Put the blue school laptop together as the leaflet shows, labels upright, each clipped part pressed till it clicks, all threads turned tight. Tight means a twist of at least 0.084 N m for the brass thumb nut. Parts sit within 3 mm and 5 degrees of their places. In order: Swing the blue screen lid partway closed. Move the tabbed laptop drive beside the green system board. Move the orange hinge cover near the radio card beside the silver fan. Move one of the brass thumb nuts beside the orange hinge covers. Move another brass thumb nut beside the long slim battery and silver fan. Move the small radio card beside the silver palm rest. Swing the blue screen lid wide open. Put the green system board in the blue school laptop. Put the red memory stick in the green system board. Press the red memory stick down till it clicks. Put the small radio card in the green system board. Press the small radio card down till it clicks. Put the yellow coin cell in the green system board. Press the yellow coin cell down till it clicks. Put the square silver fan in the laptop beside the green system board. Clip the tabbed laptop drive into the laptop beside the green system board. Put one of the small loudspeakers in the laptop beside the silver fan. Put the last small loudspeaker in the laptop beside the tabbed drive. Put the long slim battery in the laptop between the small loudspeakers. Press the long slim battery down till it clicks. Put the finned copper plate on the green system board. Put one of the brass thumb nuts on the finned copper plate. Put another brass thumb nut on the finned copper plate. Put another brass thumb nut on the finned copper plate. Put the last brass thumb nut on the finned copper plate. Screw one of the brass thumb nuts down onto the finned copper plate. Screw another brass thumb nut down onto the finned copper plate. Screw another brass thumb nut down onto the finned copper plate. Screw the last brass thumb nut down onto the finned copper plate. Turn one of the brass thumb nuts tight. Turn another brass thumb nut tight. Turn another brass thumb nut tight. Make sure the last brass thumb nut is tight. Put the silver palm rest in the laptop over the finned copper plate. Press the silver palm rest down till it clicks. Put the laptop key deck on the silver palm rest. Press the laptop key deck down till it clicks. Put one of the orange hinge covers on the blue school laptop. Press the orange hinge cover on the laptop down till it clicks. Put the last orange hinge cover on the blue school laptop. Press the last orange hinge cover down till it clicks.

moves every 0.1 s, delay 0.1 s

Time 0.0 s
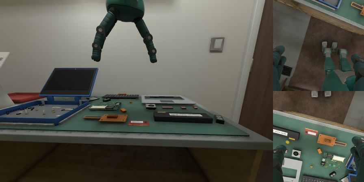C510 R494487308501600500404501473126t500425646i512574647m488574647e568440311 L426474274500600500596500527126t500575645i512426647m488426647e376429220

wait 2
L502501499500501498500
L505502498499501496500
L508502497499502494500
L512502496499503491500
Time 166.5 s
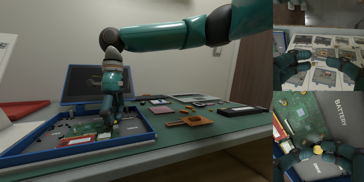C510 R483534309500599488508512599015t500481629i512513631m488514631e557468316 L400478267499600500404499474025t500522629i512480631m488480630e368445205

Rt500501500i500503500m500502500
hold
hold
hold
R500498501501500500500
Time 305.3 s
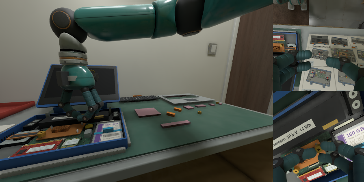C510 R461531305501600500598499483004t500488629i512512631m488506629e534462312 L400478267499600500403499474025t500522629i512480631m488480630e369445205

hold
hold
hold
R500501501
R501502501
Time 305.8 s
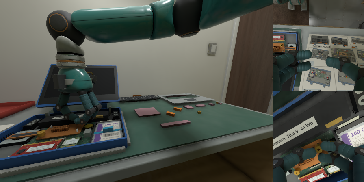C510 R460532305501600500598499483004t500488629i512512631m488506629e533463312 L400478267499600500404499474025t500522629i512480631m488480630e368445205

R501503501499499501500
R500503501
R500503501500500500500
R500503500
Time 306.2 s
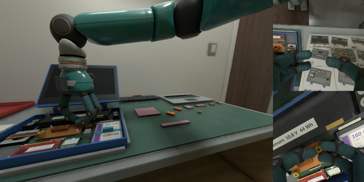C510 R460533306500600499599500484004t500488629i512512631m488506629e534464312 L400478267499600500404499474025t500522629i512480631m488480630e368445205

hold
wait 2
Rt500501500i500498499
Rt500500499i500499500
Rt500498500i500502500m500502500
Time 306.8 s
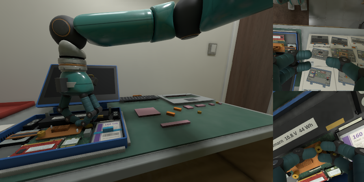C510 R460534305500600499599500483004t500488629i512512631m488506629e534464312 L400478267499600500404499474025t500522629i512480631m488480630e368445205

Rt500497500i500503500m500503500
Rt500496500i500504500m500505500
Rm500505500
Rm500506501
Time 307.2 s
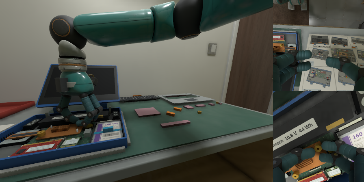C510 R460534305500600499599500483011t500484629i512515631m488509629e534464312 L400478267499600500404499474025t500522629i512480631m488480630e368445205

Rm500505501
hold
hold
Rt500500501
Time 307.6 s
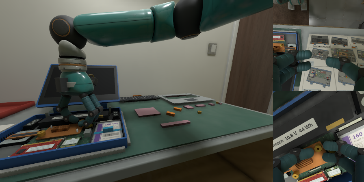C510 R460534306500600500599500483015t500483629i512516631m488515630e534464312 L400478267499600500404499474025t500522629i512480631m488480630e368445205

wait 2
R500495500
R500489500
R500487500
R500489500
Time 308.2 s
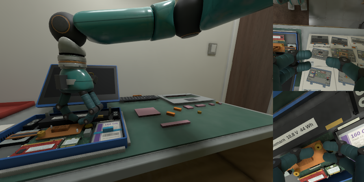C510 R460531306500600500599500483015t500483630i512516631m488515630e534462312 L400478267499600500404499474025t500522629i512480631m488480630e368445205

R500493500
hold
hold
hold
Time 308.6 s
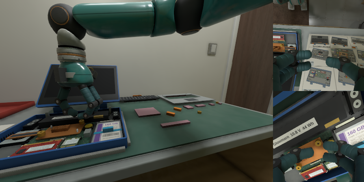C510 R460528306500600500599500483015t500483630i512516631m488515630e534461312 L400478267499600500404499474025t500522629i512480631m488480630e368445205

R504494501500505500500t500499500i500501500m500502501
R511486503500511500500
R521477505500520500500m500502500
R529472507500528500500e531480504
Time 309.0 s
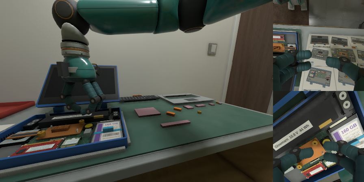C510 R465522307500600500594500467017t500482630i512517631m488517631e540458313 L400478267500600500404499474025t500522629i512480631m488480630e368445205

R535468509500533500500e536475502
R537466510499536500500e536477500
R537465510499536500500e537479498
R537466510499536499500e536480496
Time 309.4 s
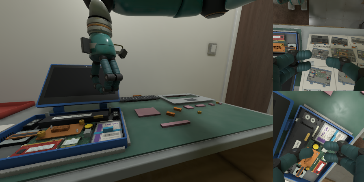C510 R481508311499600500565500424018t500482630i512517631m488517630e556448314 L400478267500600500404499474025t500522629i512480631m488480630e368445205

R537465510499536499500e535478492
R537465510499537499500e534478490
R538469510499537499500e535483489
R538469510500537500500e533483487
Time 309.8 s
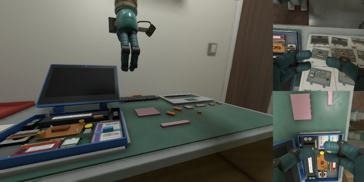C510 R497493316500600500514500401018t500482630i512517631m488517630e572439310 L400478267500600500404500474025t500522629i512480631m488480630e368445205

R539479510500538499500e533489487
R539488511500538499500e533494487
R540502511499538500500e533499487
R540513511499538500500e534502486
